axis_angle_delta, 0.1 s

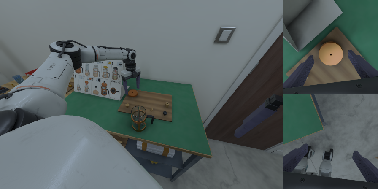R 422 -128 235, 0 0 -100, 0 -100 0, 128. L 509 493 57, 0 0 -100, 100 -9 0, 98. Base. Head 42 40. Camera 133 57 491, 57 51 -64, 67 -74 0

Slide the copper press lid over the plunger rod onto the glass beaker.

left position: 0.0 0.0 -0.7; rotation: 0.39 -0.25 -0.88 0.1; gripper: 9.5
base: 0.0 0.0 0.0
head: -0.2 0.0
